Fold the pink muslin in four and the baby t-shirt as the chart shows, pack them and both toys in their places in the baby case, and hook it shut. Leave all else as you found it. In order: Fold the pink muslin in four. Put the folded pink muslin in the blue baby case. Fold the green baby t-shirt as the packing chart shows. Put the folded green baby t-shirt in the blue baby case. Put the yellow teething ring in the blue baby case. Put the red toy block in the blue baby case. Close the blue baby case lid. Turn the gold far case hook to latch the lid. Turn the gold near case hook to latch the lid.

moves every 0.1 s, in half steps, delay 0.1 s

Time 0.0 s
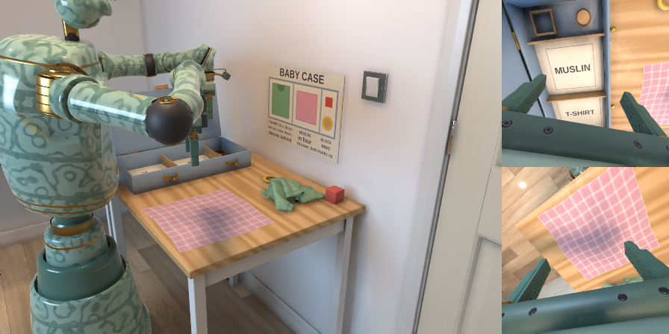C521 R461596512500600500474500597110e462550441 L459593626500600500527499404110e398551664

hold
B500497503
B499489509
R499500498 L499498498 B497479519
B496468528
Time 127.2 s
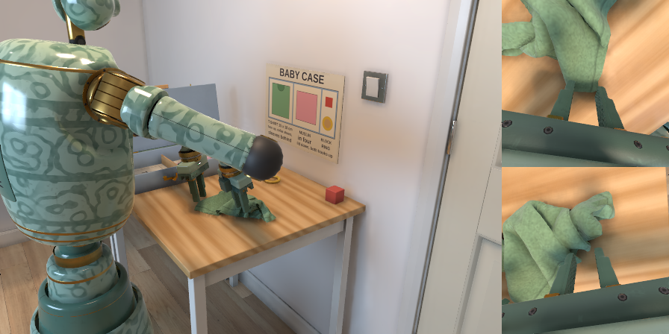C521 R496639519521597515558500418028e507571444 L461639539516598494464500407032e400592592

hold
hold
R500502500 L500502500
R501506502 L500506500
R501512504 L502510499
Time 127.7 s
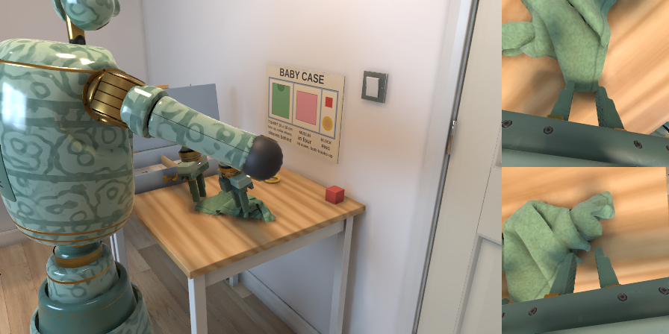C521 R497639519521597515558500418028e507571444 L461639539516598494464500407032e401590593

R503516503 L502514499
R503518503 L504518499
R503518503 L504520499
R504518505 L504520501
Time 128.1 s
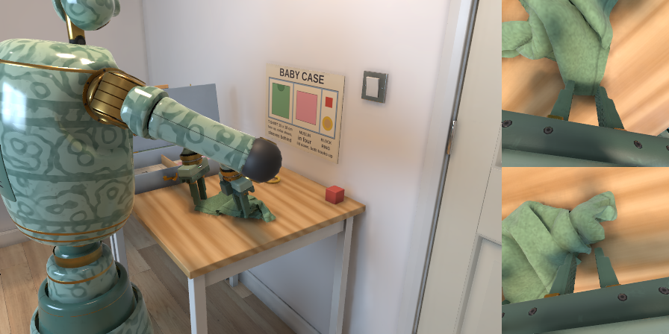C521 R497643520521597515558500418028e506573445 L462642539516598494464500407032e400591592

R504518505 L502516499
R503512503 L502512499500500500497
R501508502 L502508499500500500496
hold
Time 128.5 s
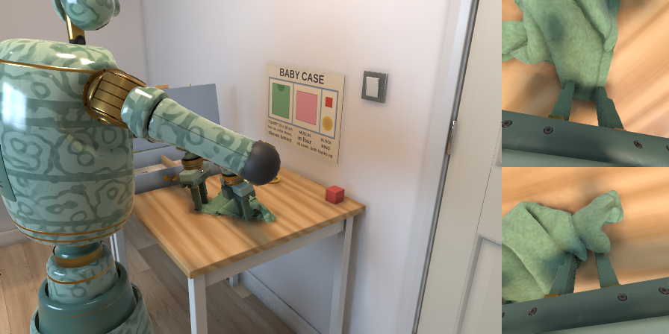C521 R498646521521597515558500418028e506575446 L463646539516599494464500407028e400593590

hold
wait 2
L500500500500500500503
hold
hold
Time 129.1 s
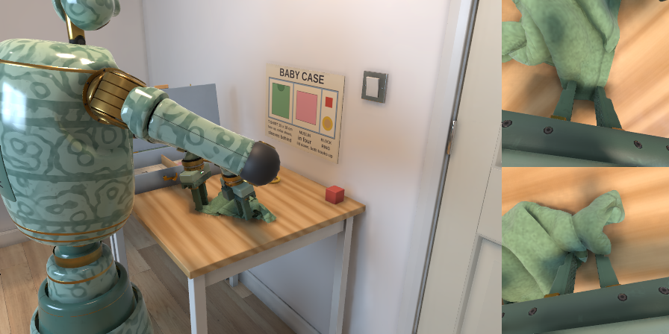C521 R498647521521597515558500418028e506575446 L463646539516599494464500407030e400593590

hold
R500502500
L498502501
hold
hold
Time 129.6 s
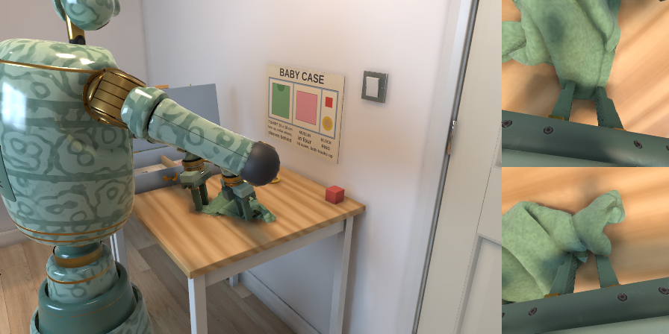C521 R498647521521597515558500418028e506575446 L463647539516599494464500407030e400593590

hold
R499502498 L500502500
hold
R500502500 L499502498
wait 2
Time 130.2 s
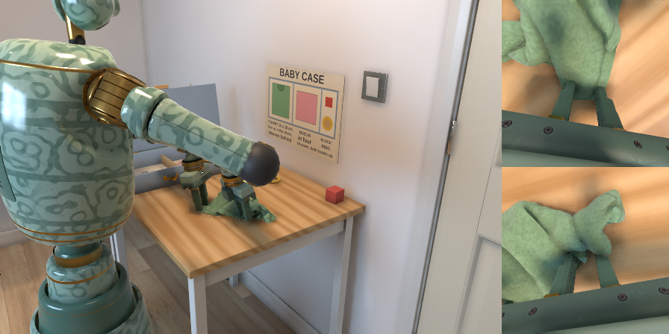C521 R498647521521597515558500418028e505575446 L463647539516598494464500407030e400593590

hold
hold
R500502500 L500502500
R500504500 L500504500
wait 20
R500504500500500500494 L500504500500500500493
hold
R499502498
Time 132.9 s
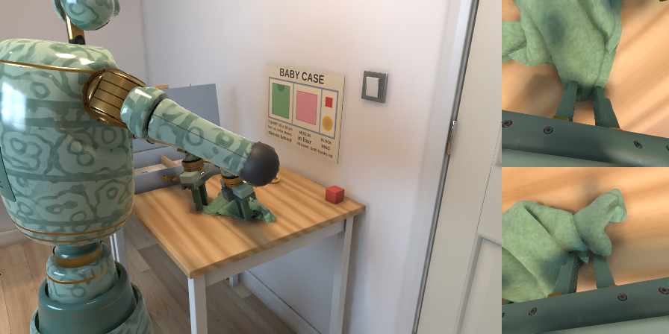C521 R498647521521597515558501418022e505575446 L463647539516598494464500407024e400593590

hold
R499504498500500500494 L498504501500500500494
hold
R501502497
L500504500
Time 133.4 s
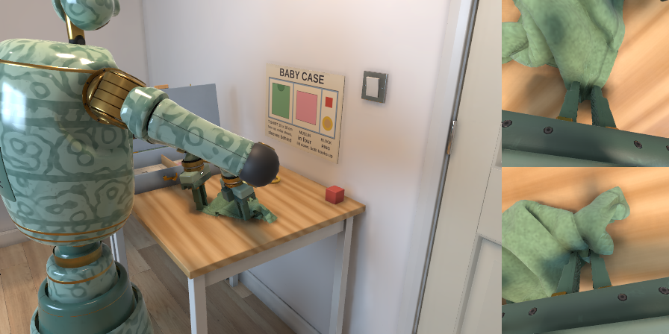C521 R498647521521597516558501418016e505575445 L463647539516598494464500407018e400593590

R500502500497502499495 L500504500500498500494
hold
L498504501500500500500
hold
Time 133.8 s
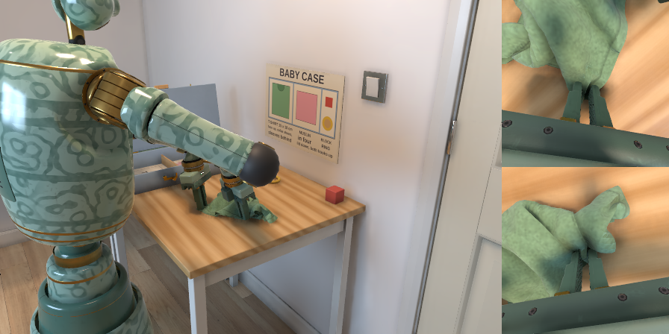C521 R498647521521597515557500418011e505575446 L463647539516598494465500406012e400593590

R501502497500498500496 L500504500500500500496
hold
hold
L500502500500500500497
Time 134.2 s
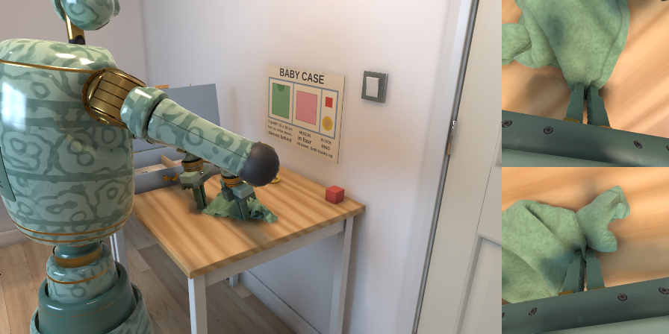C521 R498647521521597515558500418005e505575446 L463647539517598494464500407007e400593590

R500502500498502501495
hold
R500502500500500500500
hold
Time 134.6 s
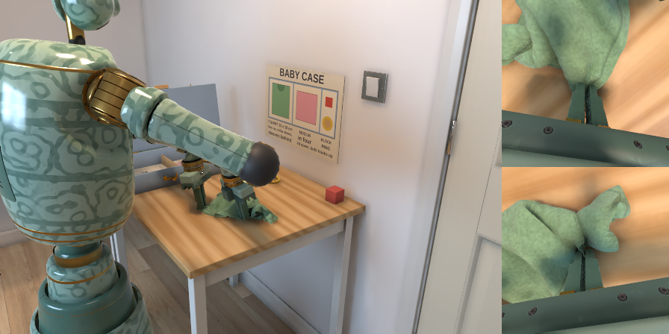C521 R498647521521597515557500418003e505575446 L463647539517598494464500407004e400593590

L500504500500500500490
hold
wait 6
R499500498 L501500502
R501494497501500502500 L501496504500502500500
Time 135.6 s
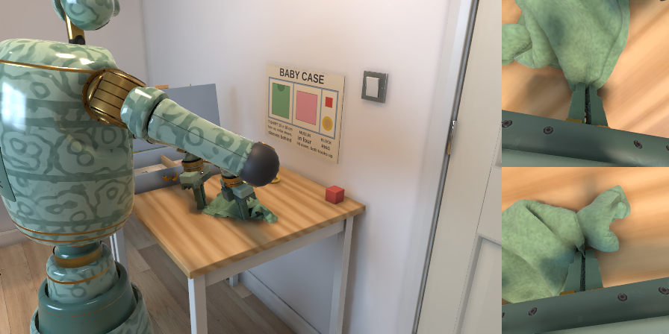C521 R498647521521597515557500418003e505575446 L463647539516598494464500407004e400593590

R501488497501500504500 L502488506500504500500
R501480497501500504500 L503480508500506500500
R501472497502500506500 L502474510500508500500
R503468497503498508500 L503468514501510497500
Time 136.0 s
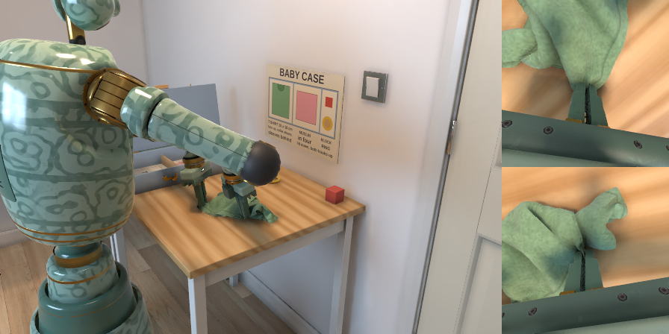C521 R498644520518597516557503418003e506573444 L464644541516598493460500408004e400591592

R503464497503498508500 L505464515501512497500
R503462497503498508500 L506462517500512500500
R501458497503498509500 L506460517500512500500
R501458497503500509500 L506460517499512498500
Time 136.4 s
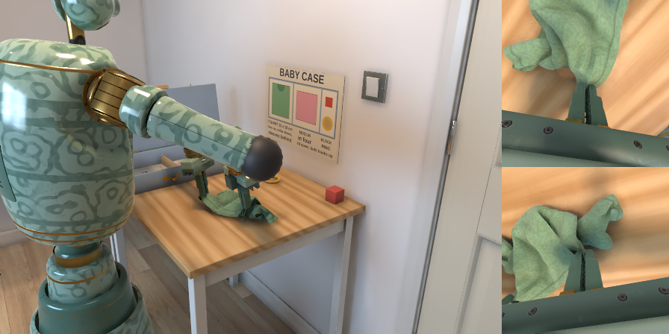C521 R499636520512598519558509419003e507569440 L465636544517598492453501412004e401587596

R501458497503500509500 L506458517501512497500
R502460499503498509500 L506458517501512497500
R502458499505498509500 L508458516501514497500
R501456502506500506500 L511458517501514497500
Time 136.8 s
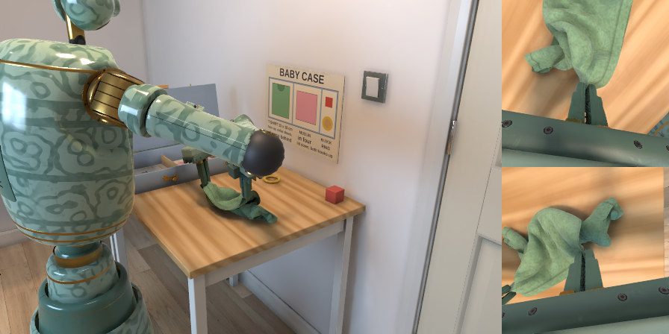C521 R499627520505597522558515420003e507565437 L466627548518598491445502417004e402582599

R501452504506500506500e503474486 L511454519502514495500
R501450504507498508500 L513450523502516493500
R504446505507498508500 L513446525502518493500
R504444505509498507500 L513444525502518493500
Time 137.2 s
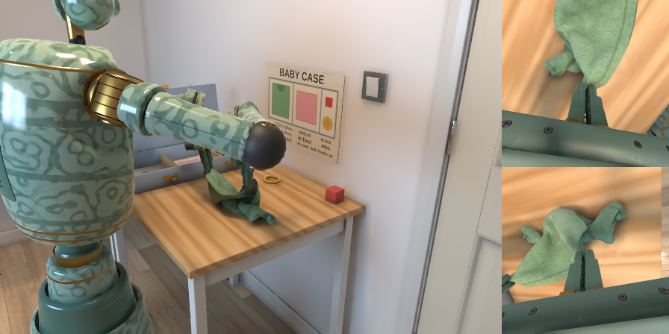C521 R500618520501597526558521421003e507561435 L469618552521597490437505422004e402577602

R504444505509498507500 L515444524502518493500e500476513
R503444503507500508500 L514444522502518493500e502478512
R504444505506500506500 L514444522502516495500e502474512
R504446505506500506500 L512446521502516495500
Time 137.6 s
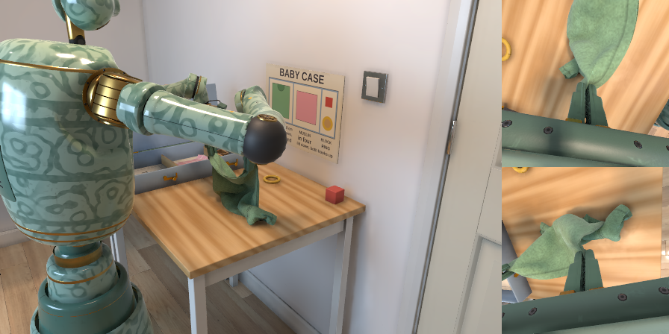C521 R501606521496595531557528423003e507557433 L472607557524596488428510431004e402572605

R504448505506498506500 L511446517501514496500
R503450503506498506500 L509450512500512494500
R506452504506500504500 L507452508502508493500
R506452504506500504500 L506454506501504491500
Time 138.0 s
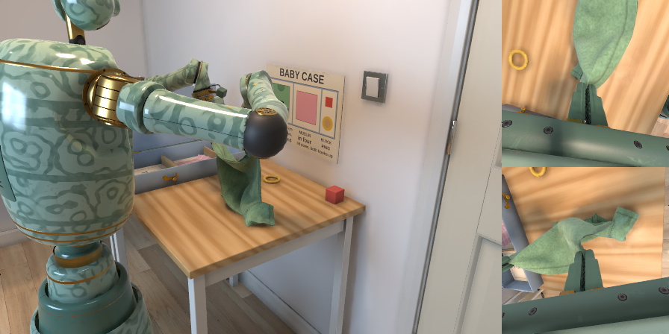C521 R502594523491593536556535425003e508553431 L474595560527595487422514439004e403564607

R503452503506498504500 L506452506498502490500
R503452503506498504500 L506450506498502490500
R505450502506500504500 L506450506498502490500
R505450502506500504500 L506450506499500492500
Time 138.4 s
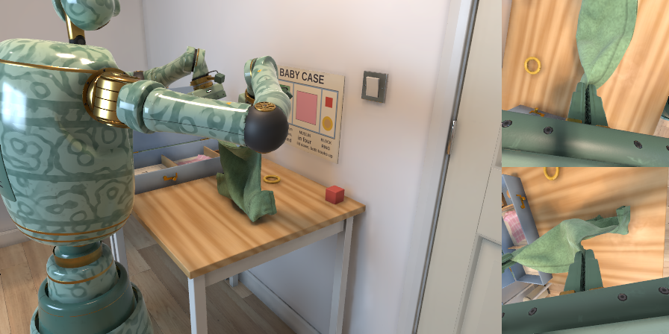C521 R503584523488591540555539426003e508551431 L475584562534593486422519440004e403560609

R503452503506500504500 L506452506499500492500e501484504
R504454505506500504500 L506454504499502492500
R504458505506500504500 L505460502499502492500
R503462503505500502500 L503460503500500494500
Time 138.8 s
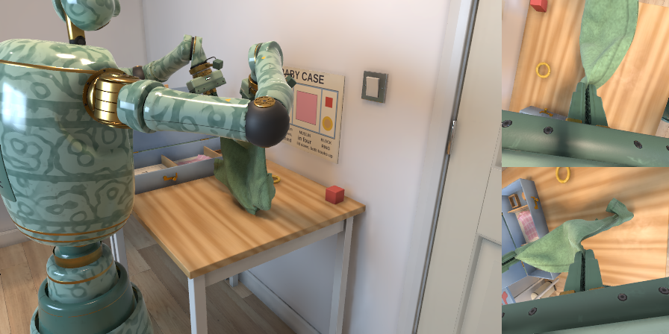C521 R504576524486589543554544428003e508549432 L477576563538591485423522440003e403557610

R503466501505500502500 L503466501498500494500
R502472499 L503472501
R502482499 L501482502499502496500
R501488502503500501500 L501488502
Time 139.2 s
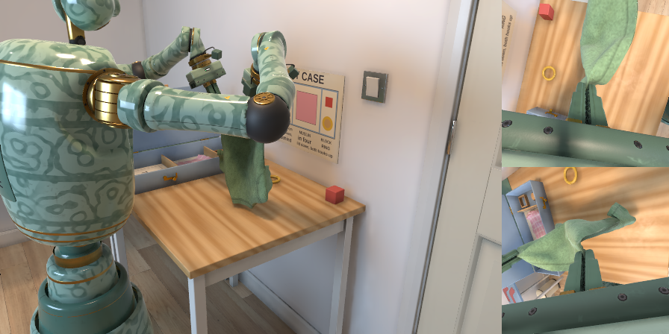C521 R505569524484588545553546429003e509547432 L477570563541590484424524440003e403553610

L500494500
hold
R499498498
hold
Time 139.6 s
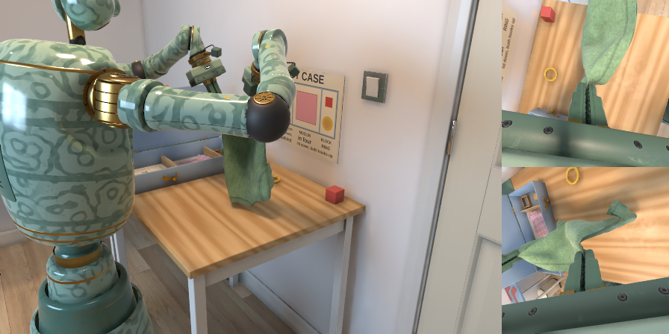C521 R505568525484587546553547430003e509547432 L478569563542589484424525440003e403552610

hold
hold
hold
hold
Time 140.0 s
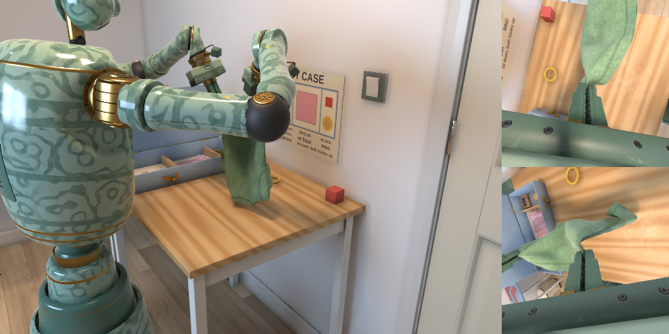C521 R505568525484587546553547430003e509547432 L478569563542589484424525440003e403552610

hold
hold
hold
hold
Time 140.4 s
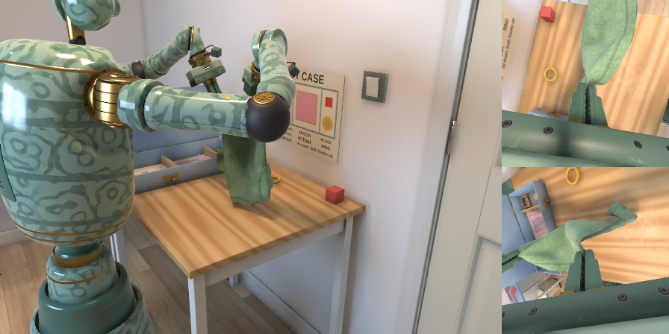C521 R505568525484587546553547430003e509547432 L478569563542589484424525440003e403552610

hold
hold
hold
hold
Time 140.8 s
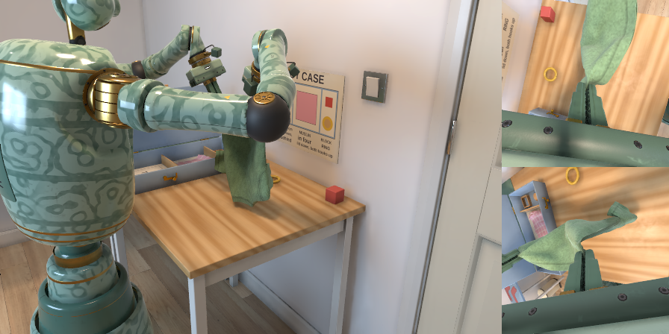C521 R505568525484587546553547430003e509547432 L478569563542589484424525440003e403552610

hold
hold
hold
hold
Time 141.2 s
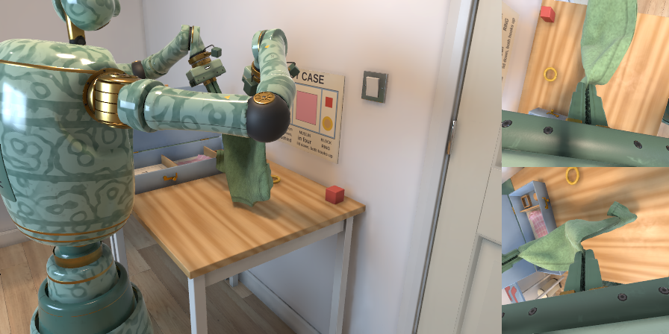C521 R505568525484587546553547430003e509547432 L478569563542589484424525440003e403552610

hold
hold
hold
hold
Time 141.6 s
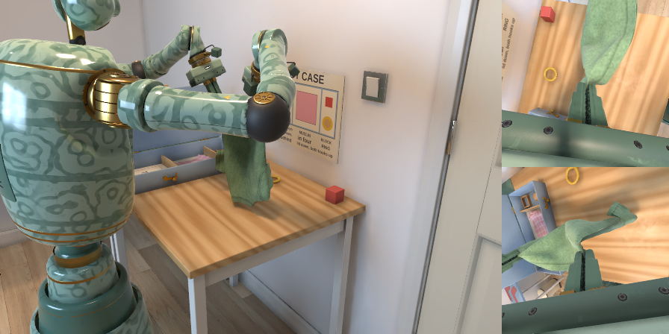C521 R505568525484587546553547430003e509547432 L478569563542589484424525440003e403552610

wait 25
B494498494
B482495482
L496496495502500499500 B469492470
L494494489 B466492467
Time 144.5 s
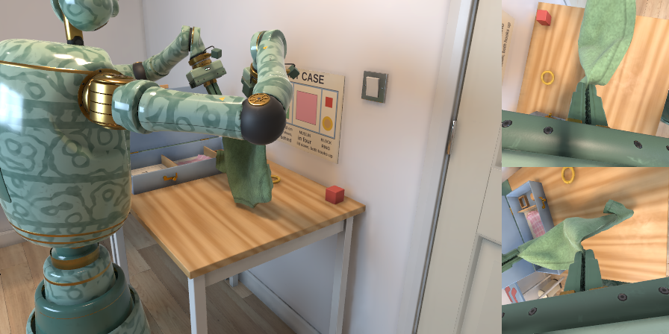C521 R503569514486587547550547427003e502547421 L477569554541589481421525444003e404552604

B475494475
hold
hold
hold
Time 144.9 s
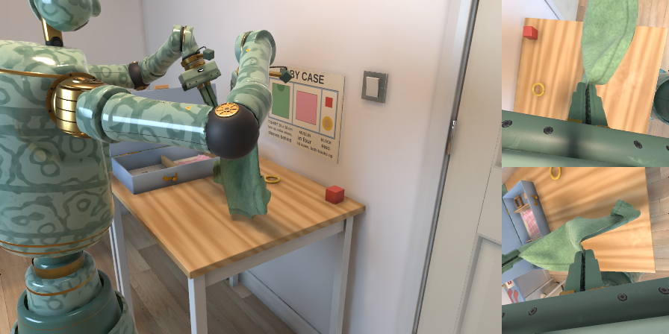C521 R499568502488587548547547425003e495547410 L475568543541589481419526448003e406552597

R499498498
hold
hold
hold
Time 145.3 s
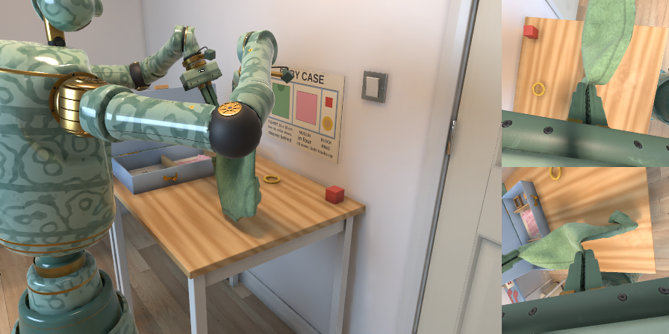C521 R500568502488587548547547425003e495547411 L476568544540589481419525448003e406552597

hold
hold
hold
hold
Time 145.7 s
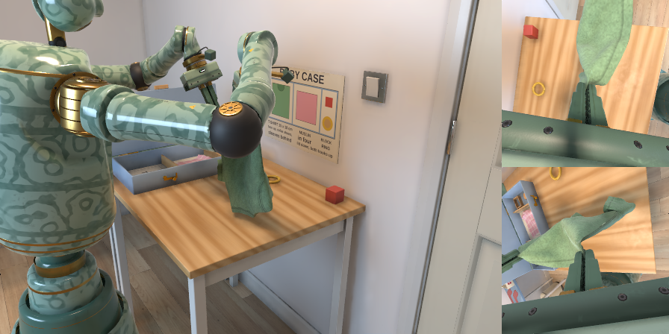C521 R500568503488587548547547425003e495547411 L476569544540589480419525448003e406552597

hold
hold
hold
hold
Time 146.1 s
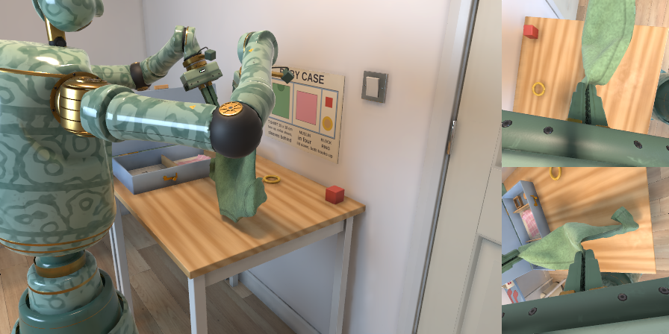C521 R500568503488587548547547425003e495547411 L476569544540589480419525448003e406552597

hold
hold
hold
hold
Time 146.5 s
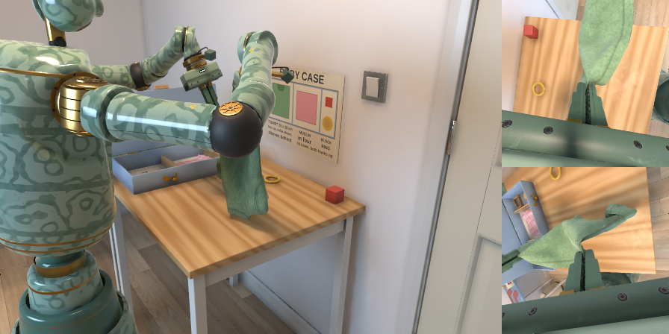C521 R500568503488587548547547425003e495547411 L476569544540589480419525448003e406552597

hold
hold
hold
hold
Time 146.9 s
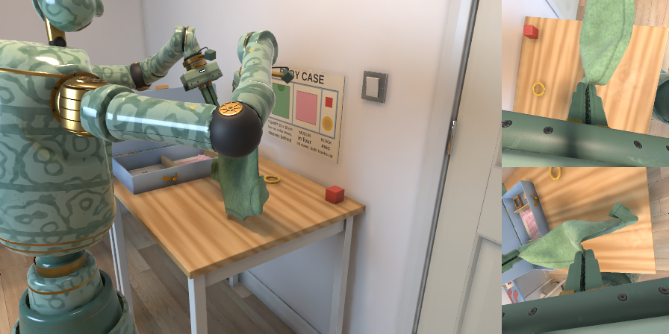C521 R500568503488587548547547425003e495547411 L476569544540589480419525448003e406552597

hold
hold
hold
hold
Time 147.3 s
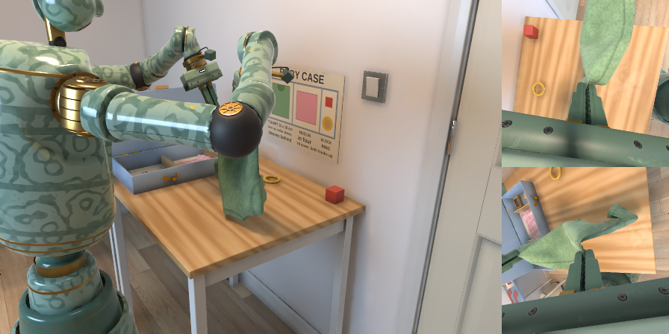C521 R500568503488587548547547425003e495547411 L476569544540589480419525448003e406552597

hold
hold
hold
hold
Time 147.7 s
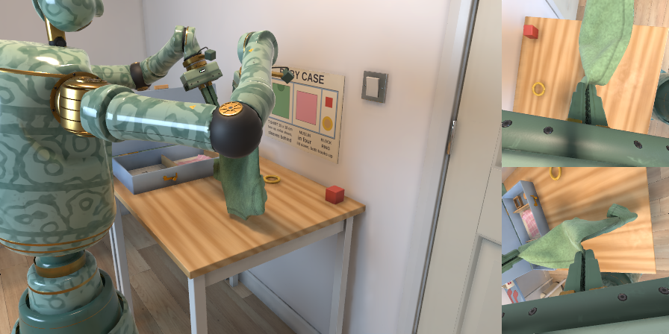C521 R500568503488587548547547425003e495547411 L476569544540589480419525448003e406552597

hold
hold
hold
hold
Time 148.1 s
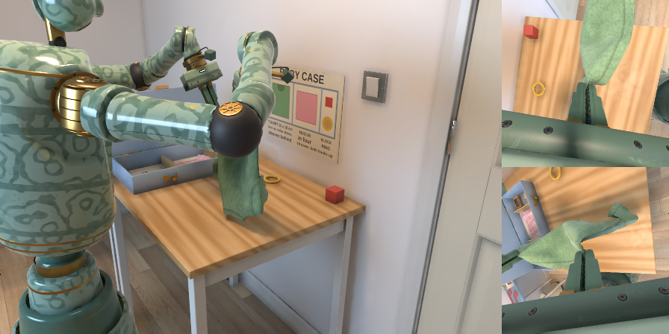C521 R500568503488587548547547425003e495547411 L476569544540589480419525448003e406552597

hold
hold
hold
hold
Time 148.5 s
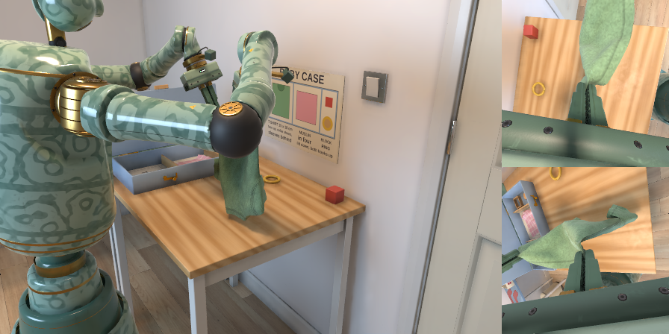C521 R500568503488587548547547425003e495547411 L476569544540589480419525448003e406552597

R501498502 L501498502
R504498505 L502498506
R507498508 L505498509
R511498513 L507498514502498499500
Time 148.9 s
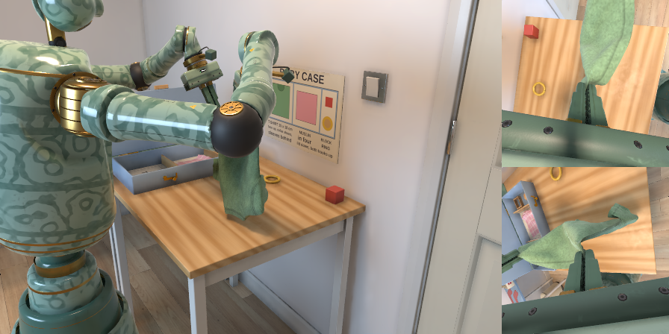C521 R501568504488587548547547425003e496547412 L476568545540589480419525448003e405552597

R515498518499498498500 L511498519
R518496521 L515496524502498499500
R521496524501500497500 L517496528502498499500
R523496528501500497500 L519494529503498497500
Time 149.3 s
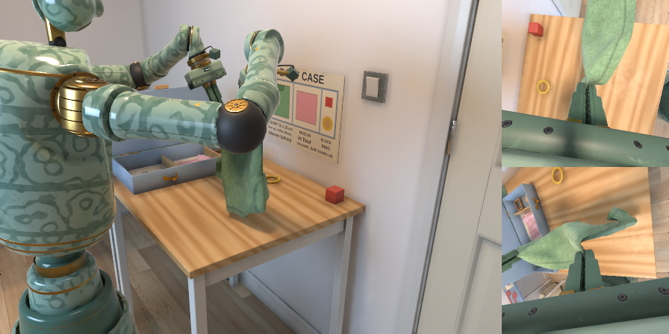C521 R504568507488587547548547425003e497546415 L479568549541590482419526447003e405552598

R526496531501498497500 L520494531503498497500
R529494532 L523496534504496499500
R529494534499498496500 L524496538
R532494535 L524494538504496499500
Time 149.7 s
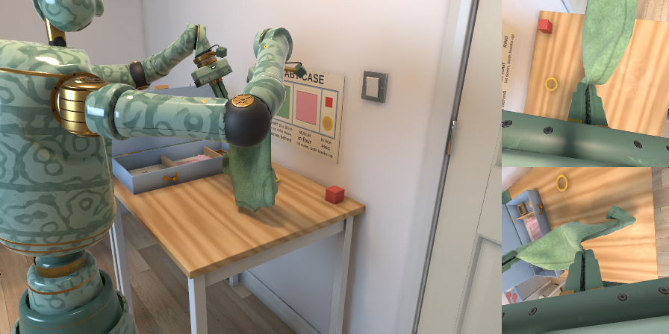C521 R511567515489588547550546426003e500545424 L484567557542590485421528446003e406551597

R533494537501498496500 L525494540
R533494537 L526494542503496497500
R533494537 L526494542503496497500
R533494537501498497500 L526494542504496499500
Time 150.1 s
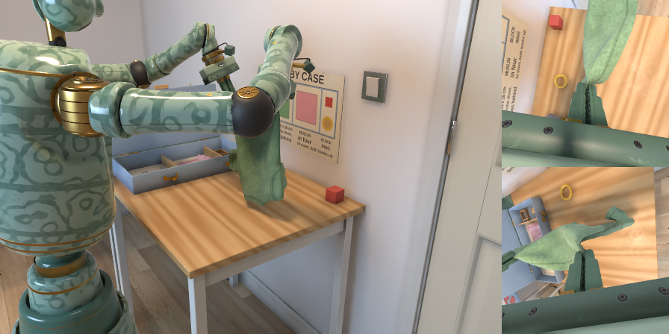C521 R518566523490588547551545427003e501543434 L490566566543589488423530444003e406551597

R533494537501498496500 L525494540504496499500
R532496535501498496500 L525494540e511500490
R531496533 L524494538503498497500
R531494533501500496500 L524494536504496499500
